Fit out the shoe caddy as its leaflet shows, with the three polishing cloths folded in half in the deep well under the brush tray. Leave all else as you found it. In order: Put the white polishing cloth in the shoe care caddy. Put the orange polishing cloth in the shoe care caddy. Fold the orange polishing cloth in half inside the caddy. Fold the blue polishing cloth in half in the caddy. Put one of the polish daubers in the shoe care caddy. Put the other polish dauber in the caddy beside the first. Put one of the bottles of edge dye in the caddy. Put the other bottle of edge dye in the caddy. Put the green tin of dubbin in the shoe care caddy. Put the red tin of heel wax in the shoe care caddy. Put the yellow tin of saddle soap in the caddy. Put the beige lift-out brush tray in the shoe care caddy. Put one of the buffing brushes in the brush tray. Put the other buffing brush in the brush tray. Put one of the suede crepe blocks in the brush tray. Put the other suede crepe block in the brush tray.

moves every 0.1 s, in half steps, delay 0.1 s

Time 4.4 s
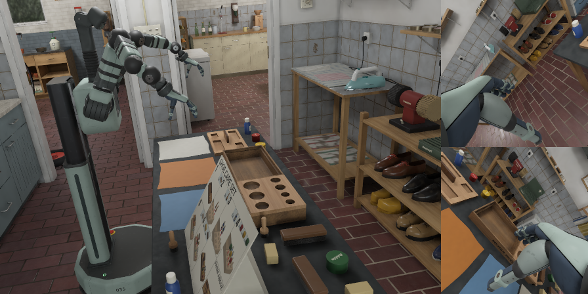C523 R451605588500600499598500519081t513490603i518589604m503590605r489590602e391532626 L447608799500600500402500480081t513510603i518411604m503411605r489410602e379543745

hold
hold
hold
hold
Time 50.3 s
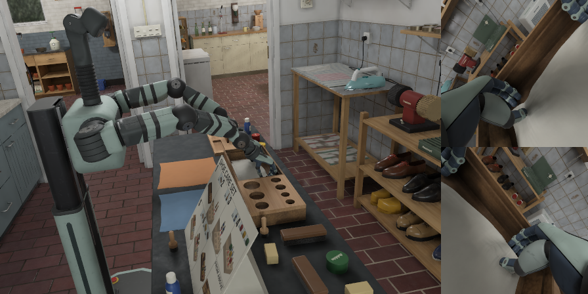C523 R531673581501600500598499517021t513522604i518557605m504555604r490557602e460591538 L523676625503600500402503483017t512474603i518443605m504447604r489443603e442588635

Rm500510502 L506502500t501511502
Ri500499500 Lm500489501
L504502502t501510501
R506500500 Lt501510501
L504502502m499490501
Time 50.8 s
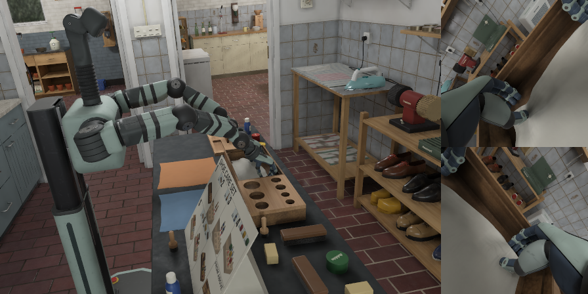C523 R531673581501600500598499517022t513522604i518557605m504557605r490557602e460591538 L523675625503600500402503483022t513478604i518443605m504443605r489443603e442588635

R504500499m500508502 L503502500
L500502500
R501500499 L497502500m499492501e497502508
R500500497 L494502500t500505501m500494501
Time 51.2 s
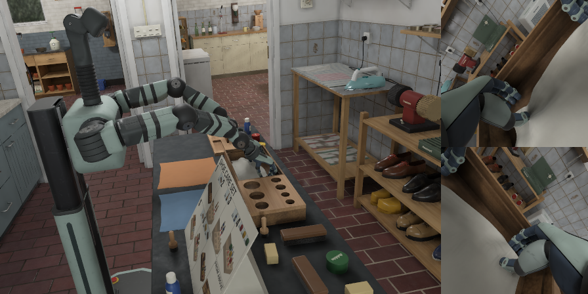C523 R531673581501600500598499517023t513522604i517556605m504558605r490557602e460591538 L523675625503600500402503483026t513480604i518443605m503441605r489443603e442587635

R499500499m500505500 L493502498t500503501m500496501
R497500497 L490502498t500502501m500499500
R497500497m500503500 L487502498t500501501m500503500
R496498498m499502500 L487502498t500500501m500507499
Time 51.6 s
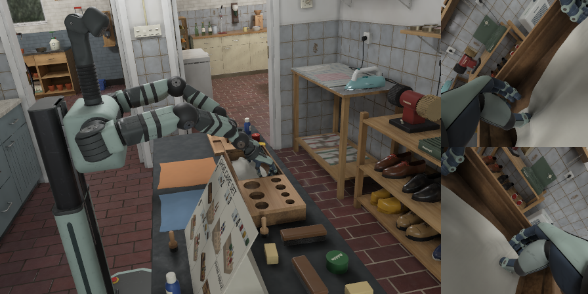C523 R531673581501600500598499517024t513522604i517556605m504561606r490557602e460589537 L522675625503600500402503483031t513482605i518443605m503435606r489443603e441586636

R494498497m499500500 L487504498m500507499
R494498497 L487504498t499500500
R493498498m500497500 L486504497
Rm501496499 Lm500501500
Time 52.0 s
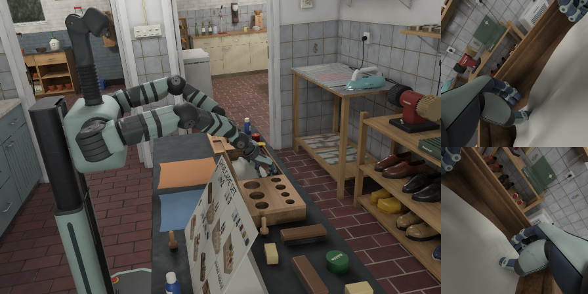C523 R530674581500600500598500517024t513522604i517556605m503562606r490557602e460589537 L521675625503600500402503483024t513479606i518443605m503442605r489443603e441585638

Rm501496499 Lt499502500
Lt500503500
hold
Lt500503500
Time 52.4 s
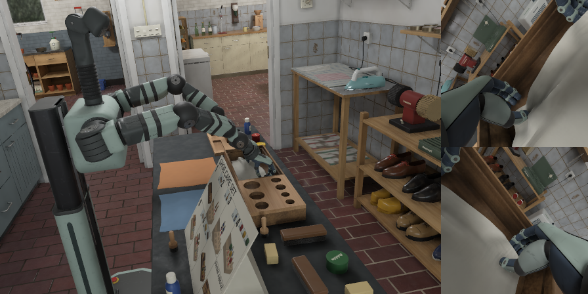C523 R530673581500600500598500517022t513522604i517556605m504557605r490557602e460588536 L520675625503600500402503483022t513477605i518443605m503443605r489443603e440584638

Lt500497500i500503500m500504500r500504500
L499502499t500497500i500501500m500501500r500505500
L500502500t501487496i500506498m501504498
L503502500t500498500i500502500m500502500r500501500
L506502500t500496499i500502500m500502500r500502500
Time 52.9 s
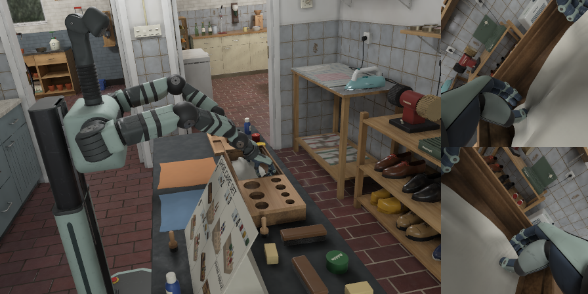C523 R530673581500600500598500518022t513522604i517556605m504557605r490557602e460588536 L520675625503600500402503483016t513474604i518445605m503445605r489447603e440584638

L504498499t501489496i499506498m500504499r500503500
L501500499t503477490i499513495m500507497
L503500500t502482493i499510497r500503500
R497498497 L506498500t501492497i500505499m500503499
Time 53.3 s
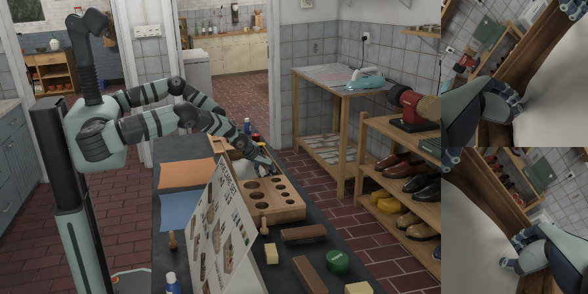C523 R530674581500600500598500518022t513522604i517556605m504557605r490557602e460588536 L521676625503600500402503483000t514463601i517451603m503451603r489450603e441585637

L504498499t501495498i500504499m500501500r500502500
L503498500t500498500i500502500m500500501
L503498500t500501501i500501500r500502500
Lt500503502i500500501m500500501
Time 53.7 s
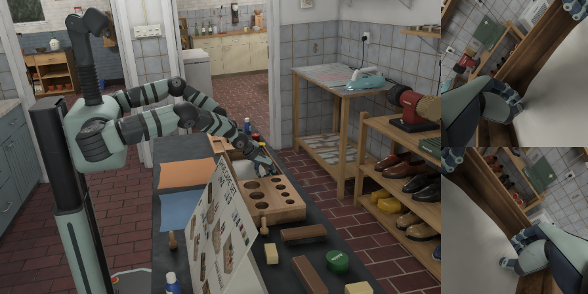C523 R530673581500600500598500518022t513522604i517556605m504557605r490557602e460588536 L523676625503600500402503483000t513463602i517451604m503451604r489452603e441586636

Lt500503501
Lt500503501r500501499
Lt500503501r500502499
Li500499500
Lt500503501
hold
R497496500 L497496500
R497492500 L497492500t500503501
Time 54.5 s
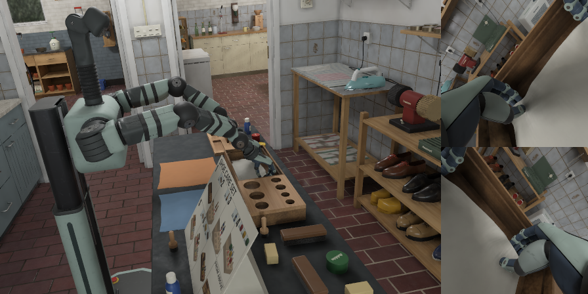C523 R530673581500600500598500518022t513522604i517556605m504557605r490557602e460588536 L523676625503600500402503483004t513467603i517450605m503451605r489455602e441586636

R497486497 L497484500
R497482497 L496478498
R497478497 L496474498501500501500t500505500i500498500m500496500r500492500
R496476498 L496474498500500503500
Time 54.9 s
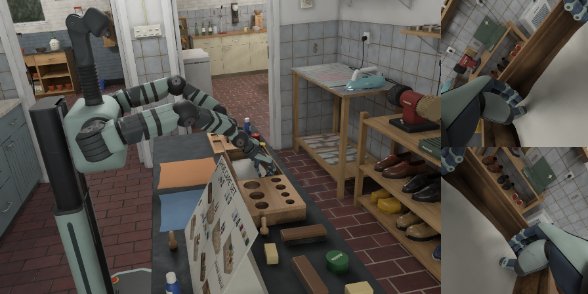C523 R530671581500600500598500518022t513522604i517556605m504557605r490557602e460586536 L523673625503600500402503483007t513470604i517450605m503451605r489455602e441584637

R497478497 L497472497
R497478497 L496472498m500499501
R499476499 L496474498500500503500
R496476498 L496472498
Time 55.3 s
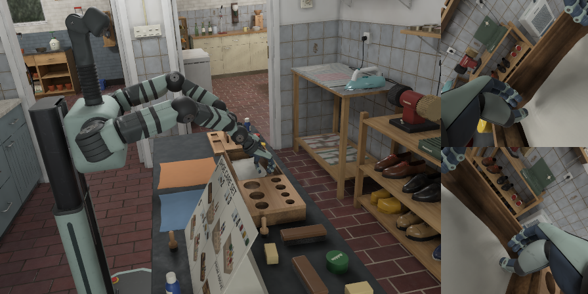C523 R530666581500600500598500518022t513522604i517556605m504557605r490557602e459583535 L522667625502600500402502483014t513474604i517448605m503447605r489447602e440580637

R492472497 L492470497
R486466497 L484464498
R476460495e498472486 L476456495
R470452495e495466483 L470450495
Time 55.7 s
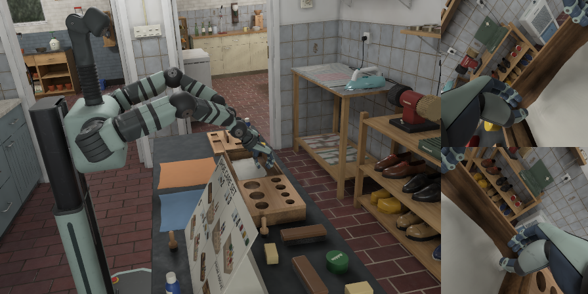C523 R528661581500600500598500517022t513522604i517556605m504557605r490557602e459578534 L521661625501600500401501483014t513474604i517448605m503447606r489447602e438575638

R469450494 L468452495
R470456495 L470458495
R479468495 L479468495
R486480497 L486480497
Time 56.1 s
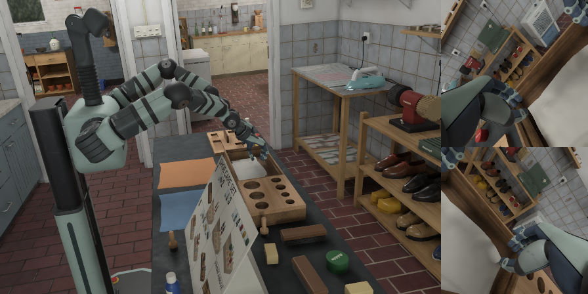C523 R522651580500600500598500517022t513522604i517556605m504557605r490557602e457568530 L515651624501600500402501483014t513474604i517448605m503447606r489447602e433566640

L493490498
hold
hold
hold
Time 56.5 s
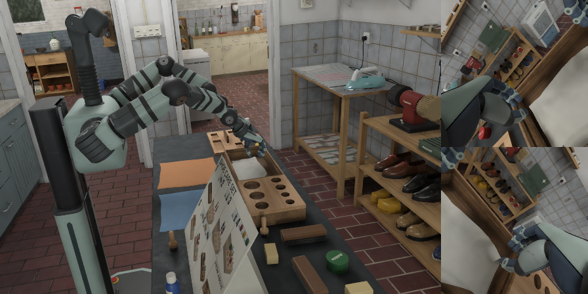C523 R521648579500600500598500517022t513522604i517556605m504557605r490557602e456566529 L513648624501600500402501483014t513474604i517448605m503447606r489447602e432564641

B500501500
B497509500
B493523500
B489537500
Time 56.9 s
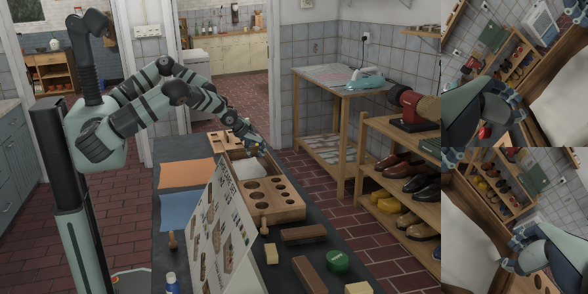C523 R521649580500600500598500517022t513522604i517556605m504557605r490557602e455566530 L513648624500600500402500483014t513474604i517448605m503447606r489447602e431564642

B486547500
B485552500
B485550500
B487542500
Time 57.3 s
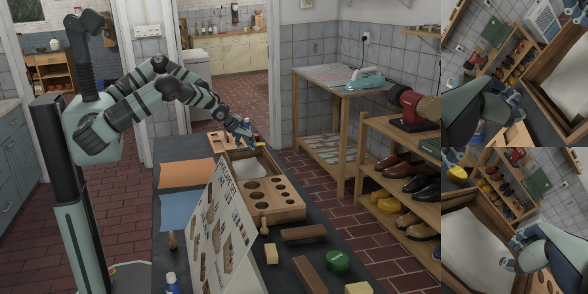C523 R512648596500600500598500517022t513522604i517556605m504557605r490557602e446566548 L505648640501600500402501483014t513474604i517448605m503447606r489447602e422564660

R502500490500500500500 L502500490501500501500 B491530499
B496515499
hold
hold
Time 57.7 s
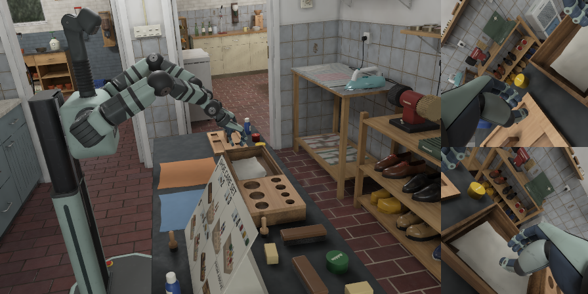C523 R504648612500600499599500517022t513522604i517556605m504557605r490557602e439566560 L496648656500600499401500483014t513474604i517448605m503447606r489447602e416564672

hold
hold
R493496507
hold
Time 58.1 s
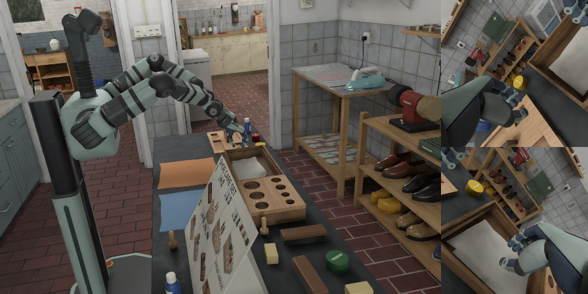C523 R505649610500600500599500517022t513522604i517556605m504557605r490557602e439566560 L497649654500600500401500483014t513474604i517448605m503447606r489447602e416564672

hold
hold
hold
Rt500499500i500501500m500501500r500501500 Lt500501501i500499501m500499500r500499500
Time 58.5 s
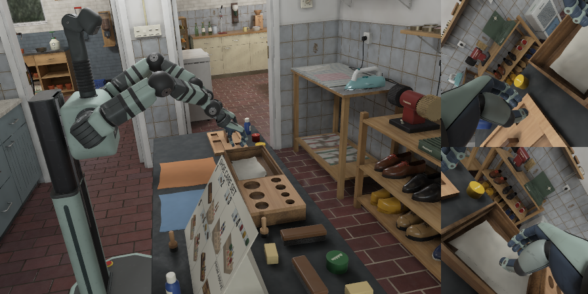C523 R504648611500600500598500517022t513522604i517556605m504557605r490557602e439566560 L497648655500600500402500483014t513474604i517448605m503447606r489447602e415564672

R490498496t500496500i500505500m500504500r500504500 L492498497t500505501i500495501m500495500r500495500
R482500492t500492500i500508500m500507500r500508500 L482500492t500508500i500492500m500492499r500492500
R469500485501502499500t500490500i500511500m500510500r500510500 L471502487500502500500t500510500i500489500m500490500r500490500
R457502478t500488500i500511500m500511500r500511500 L461502482t500511500i500489500m500489500r500489500
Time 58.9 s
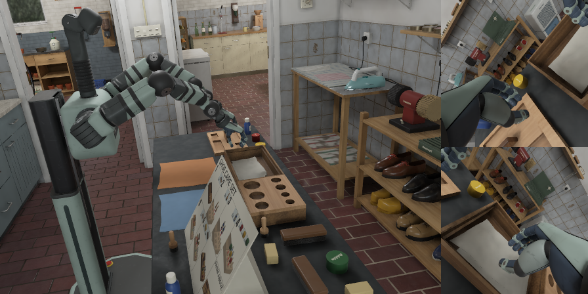C523 R503649610500600500598500517029t513519604i518560605m504560605r490561602e439565559 L495649654500600500401500483022t513478605i517444606m503443605r489443602e415563672

R447504473500502500500t500488500i500511500m500512500r500512500 L451504478501502499500t500512500i500488500m500488500r500488500
R440506472500504500500t500491500i500508500 L444506473500504497500t500512500i500489500m500488500r500488500
R437506472i500505500 L441506473t500510500i500491500m500491500r500491500
R437508472501504499500 L441506473500504500500
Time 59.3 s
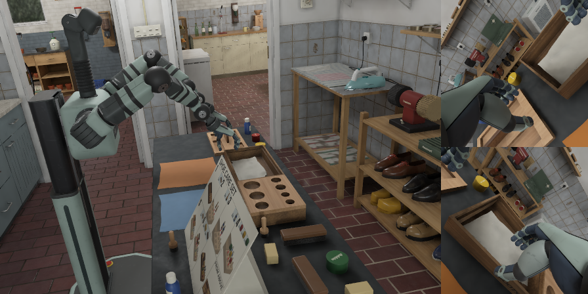C523 R492650605501600500599499515055t513506605i518573605m504574605r490574602e438560554 L486650649501600500401501485049t513491605i517430606m503430605r489429602e412560674

R439508470 L443506474
R437510472499502499500 L441508476500502500500
R438512479499502499500 L441512479500502500500
R437516483500502500500 L440516483500502500500
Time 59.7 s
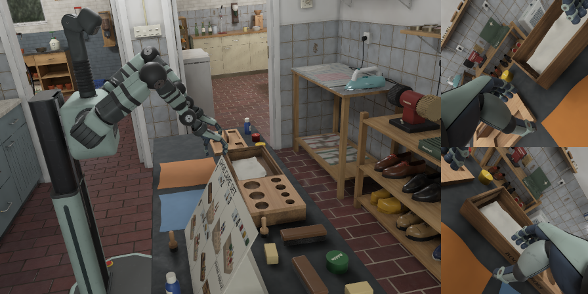C523 R479652598502600500599498513059t513503604i518575605m504575605r490576602e435556550 L473652644502600500401501487060t513497605i517425606m503425605r489424602e410557675

R438520487 L438522487e503504503
R438526490e504508516 L438526490e506508503
R438528493e504512524 L438528493
R438526493e502512528 L439528494
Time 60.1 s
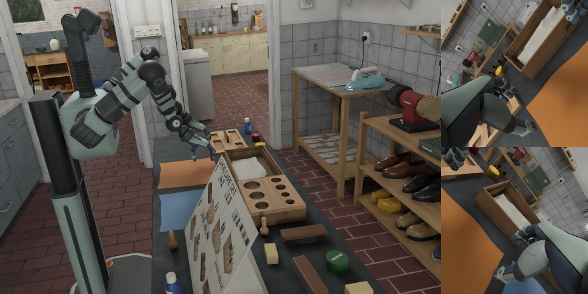C523 R466657595502600501599498512059t513503604i518575605m504575605r490576602e435555552 L460656641502600500401502488060t513497605i517425606m503425605r489424602e409556675

R444524493e499512534 L445524494
R452522493 L453520495
R466514496 L465514495
R479508498 L479508495
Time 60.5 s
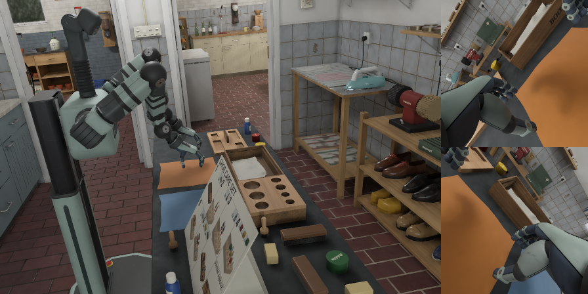C523 R454662594502600500599498512059t513503604i518575605m504575605r490576602e434557560 L448662640502600500401502488060t513497605i517425606m503425605r489424602e412558672

R489504497 L490504498
L496500498
hold
hold
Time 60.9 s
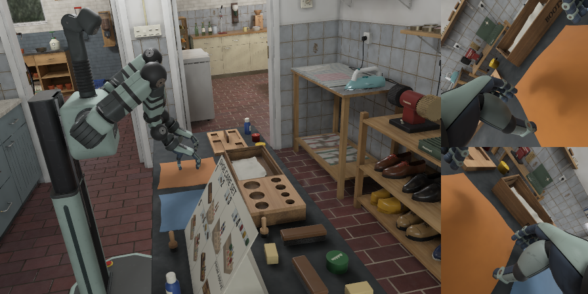C523 R451663593502600500599498512059t513503604i518575605m504575605r490576602e434558562 L446663639501600500401501488060t513497605i517425606m503425605r489424602e412558671

R499504499 L499504499
R499512499 L499512499
R497524500 L499524499
R497532500 L499532499
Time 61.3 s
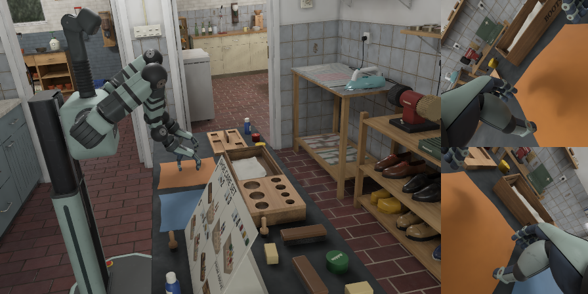C523 R451665593502600500599498512059t513503604i518575605m504575605r490576602e434559563 L446665639501600500401501488060t513497605i517425606m503425605r489424602e413559671

R500536500 L499536499
R499536499 L497538500
R497532500 L497532500
R497524500 L496524498
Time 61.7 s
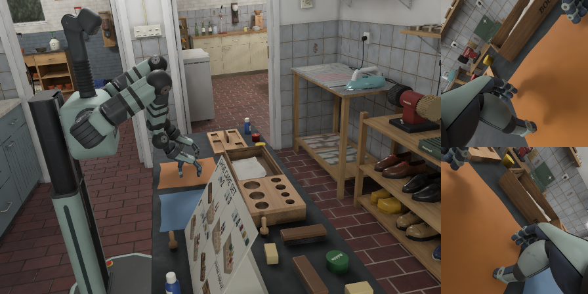C523 R451673593502600500599498512059t513503604i518575605m504575605r490576602e437566567 L446674639501600500401501488060t513497605i517425606m503425605r489424602e418566670

R496518498 L497518497
R499512499 L500512497
R499508499 L499508499
R499508499 L499506499
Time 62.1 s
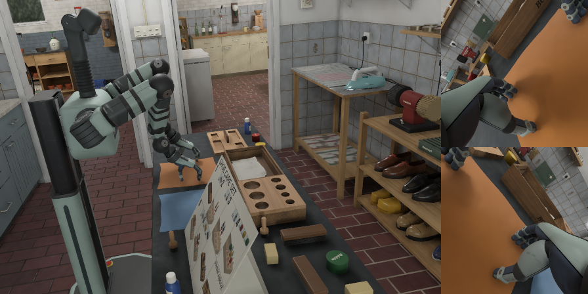C523 R451677593502600500599498512059t513503604i518575605m504575605r490576602e438570569 L446677639501600500401501488060t513497605i517425606m503425605r489424602e420570669

L499506499
R497502500
Li500499500r501501500
L497502500t500495500i500502500m500502500r501504500
Rt500499500 Lt500490500i500505500m501503500r500505500
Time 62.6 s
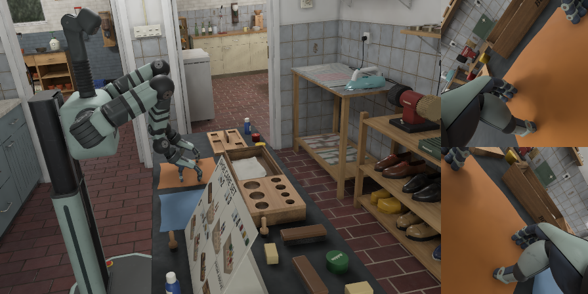C523 R451678593502600500599498512059t512504604i518575605m504575605r490576602e438571569 L446678639502600500401502488060t513497605i517425606m503424605r489424602e420571669

Lt500487500i500506500m501504500
Lt500489500m500505500r500503500
Lt500492500r500503500
R499502499 Lt500495500m500504500r500504500
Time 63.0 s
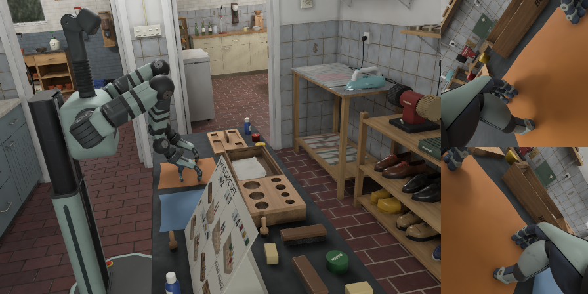C523 R451678593502600500599498512059t512504604i518575605m504575605r490576602e438571569 L445678639501600500401501488053t513493605i517430606m504427605r489429602e420571669

Rt500502500i500499500m500498500r500498500 Lt500493500i500502500m500504500r500504500
Rt500505500i500496500m500495500r500495500 Lt501482498i500508499m500507499
Lt502470494i500515498m500510498
Rt500506500i500495500m500495500r500495500 Lt503464491i500517497m500512498r500502500
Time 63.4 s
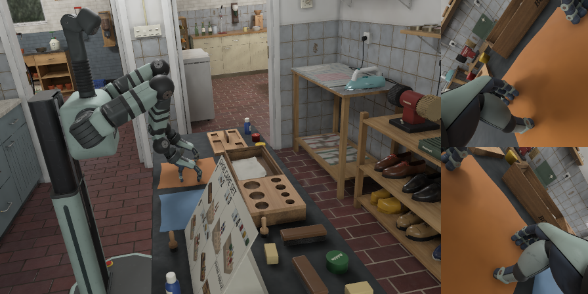C523 R451678593502600500599498512056t512504604i518573605m504573605r490573602e438571569 L445678639501600500401501488044t512490605i517435605m503432605r489434602e420571670

Ri500495500m500495500r500495500 Lt503469489i500517496m500513498r500506500
Ri500495500m500495500r500495500 Lt502482492i500514496m500513498r500509500
Rt500501500i500495500m500495500r500495500 Lt498517507i500494503m500497502r500501500
Ri500495500m500495500r500495500 Lt498517508i500495503m500496502r500501500
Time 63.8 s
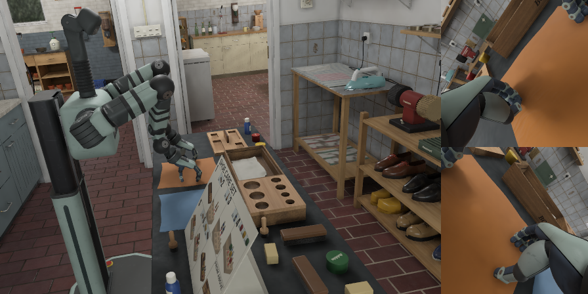C523 R451678594502600500599498512052t512505604i518569605m504569605r490568602e438571569 L446679639501600500401501488000t515457596i517451602m503445603r489439602e420572670

Ri500495500m500495500r500495500 Lt498513507i500498502m500498502r500502500
Ri500495500m500495500r500495500 Lt499502502i500501501m500503501r500505500
Ri500495500m500495500r500495500 Li500503501
Ri500494500m500495500r500495500 Lt500497500i500504500m500504500r500505500
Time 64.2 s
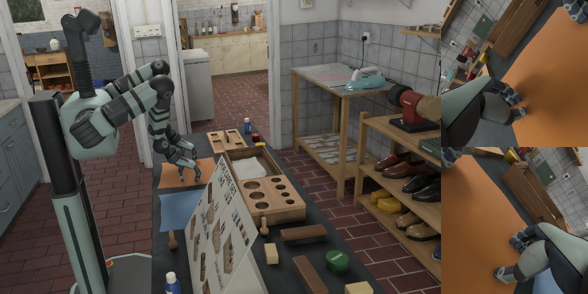C523 R451678593502600500599498512047t512504604i518564606m504563605r490561602e438571569 L446678639502600500401502488012t513471604i517448605m503444605r489442602e420571669

R499500499m500495500r500495500 L499500499t500496500i500505500m500505500r500505500
Ri500493499m500495500r500495500 Li500506500m500505500
Ri500493499m500495500r500495500 Lt500495500i500505500m500505500r500505500
Ri500493499m500495500r500495500 Lt500494500i500506500m500505500r500505500
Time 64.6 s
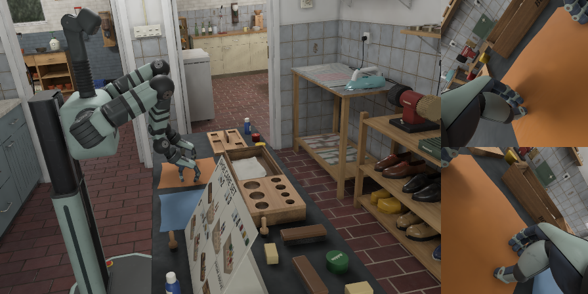C523 R451678593502600500599498512041t512505604i518559605m504557605r490555602e438571569 L446678639501600500401501488006t513471605i517453606m503450605r489448602e420571669

Ri500495500m500495500r500495500 Lt500493500i500507499m500505500r500505500
Ri500496500m500495500r500495500 Lt500498499i500506499m500505500r500505500
Rt500508500i500512500m500514499r500514500 L500500500t500500499i500492501m500498500r500499500
R497498500t500506500i500514500m500517499r500515500 L500500500500500497500t500505498i500490501m500493500r500495500
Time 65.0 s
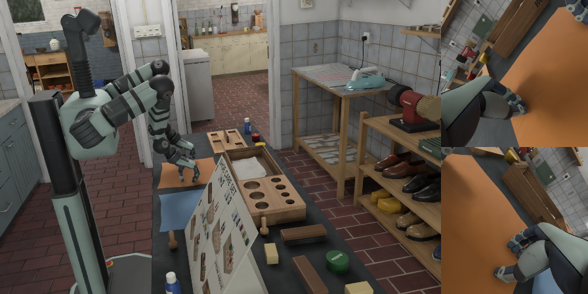C523 R451678593502600500599498512036t512505604i518553605m504554606r490550602e438571569 L445678639501600500401501488000t513469606i518460605m503455605r489453602e420571669

R497496500500500497500m500520499 L500496500502500496500t500509498i500485501m500489500r500492500
R497494500500500494500t500503500m500508500r500508500 L499492499502500496500t500512499i500487499m500488500r500489500
R496492498500500494500t500501500m500499500 L497490497500500494500t500512500i500487499m500488500r500489500
R496490498502500496500r500503500 L496492498500500494500t500511500i500488499m500489500r500488500
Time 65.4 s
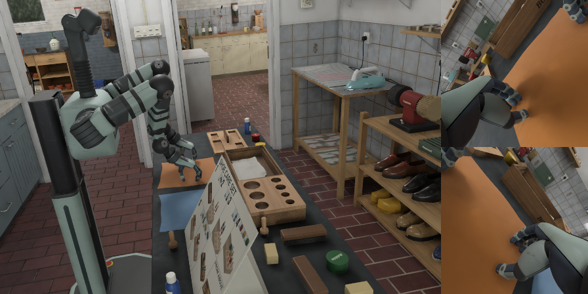C523 R451677593504600500599496512046t512511604i518567605m504572605r490566602e438571570 L446677639504600500401504488022t513478604i518444606m503444605r489444602e420571669

R496492498502500496500 L496492498500500494500t500509500i500490500m500491500r500490500
R494494500 L496494498t500506500m500494500
R493496498 L493496498
R490496498 L490496498
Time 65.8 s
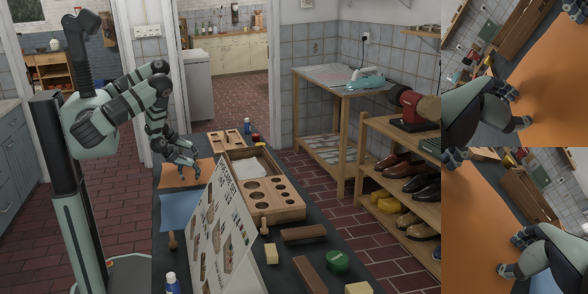C523 R451676594507600501599493512044t512511604i518567605m504568605r490568602e436570572 L445676639507600500401507488042t512488604i518433605m503433605r489433602e420570668

R490496498 L492496497
R490496498 L492496497501500499500
R492496497 L492496497
L492496497
